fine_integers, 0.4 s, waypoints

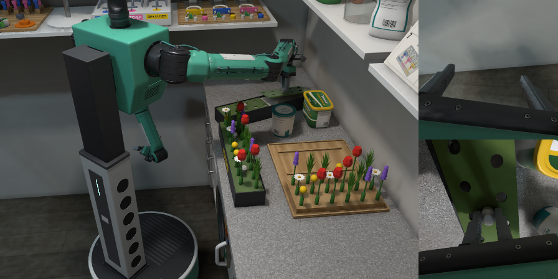R 741 -356 1023, -14 -13 -98, -45 -87 18, 22. L 330 286 587, 24 86 -44, 59 -49 -64, 110. Base. Camera -894 -1175 1939, 65 52 -56, 62 -79 -2
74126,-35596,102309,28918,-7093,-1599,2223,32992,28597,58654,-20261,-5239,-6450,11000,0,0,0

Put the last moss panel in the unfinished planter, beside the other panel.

74673,-35585,100466,28881,-7131,-1114,52,33005,28640,58621,-20263,-5240,-6450,11000,0,2,4
